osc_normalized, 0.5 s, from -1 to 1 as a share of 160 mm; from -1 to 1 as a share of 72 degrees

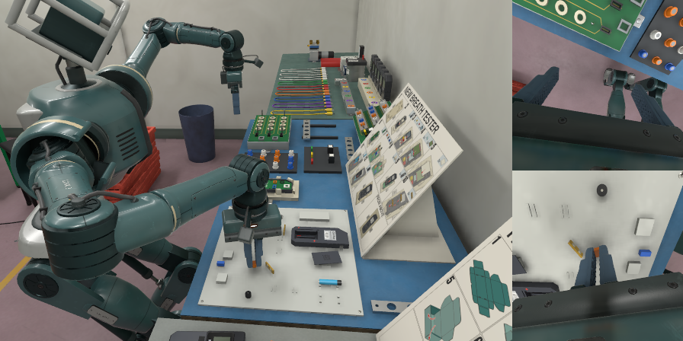R 408 -291 25, 0 0 -100, -100 -9 0, 7. L 388 342 146, 0 0 -100, 0 -100 0, 110. Base. Camera 403 -881 567, 3 87 -49, 100 -6 -5

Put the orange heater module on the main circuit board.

[0.120, 0.514, 0.183, 0.001, -0.001, -0.059, 0.86, 0.000, 0.000, 0.000, 0.000, 0.000, 0.000, -1.00, 0.000, 0.000, 0.000]
